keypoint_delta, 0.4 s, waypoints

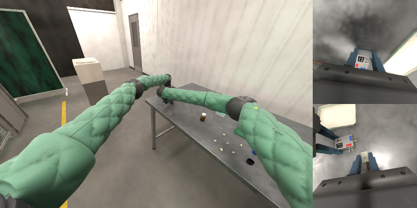R 139 539 824, 46 78 44, 69 0 -73, 22. L 127 553 933, 13 98 -13, 71 0 71, 39. Camera 570, 0 55 83, 100 0 0

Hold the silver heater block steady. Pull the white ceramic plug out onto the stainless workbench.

R583474487481534442448533472 L500500501473500472528500527
